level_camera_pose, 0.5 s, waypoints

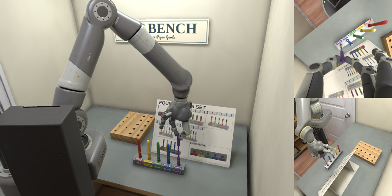R 105 648 886, -4 100 6, -54 -7 84, 9, tips 0 -19 175, 30 95 176, 0 14 177, -30 94 176. Base. Camera 875, -3 45 89, 100 6 0
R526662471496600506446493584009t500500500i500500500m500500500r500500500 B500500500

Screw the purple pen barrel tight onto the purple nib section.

R526668471498600505446495584000t500508497m500486494
